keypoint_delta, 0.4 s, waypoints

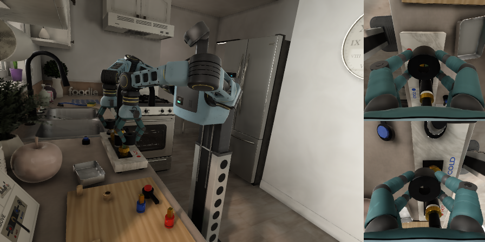R -333 277 952, 0 100 0, 87 0 49, 33, tips 19 -24 130, 19 25 131, -19 27 131, -19 -26 131. L -186 274 757, -1 100 0, -87 -1 -48, 37, tips 19 26 130, 19 -27 131, -19 -26 130, -19 24 130. Base. Camera 412, 2 24 97, 100 -9 0

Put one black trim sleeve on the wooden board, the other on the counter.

R425554474512499507486500492t499513497i500477492m500476492r500524491 L566544416514501506488500492t500485496i500524492m500523492r500478492 B500500500
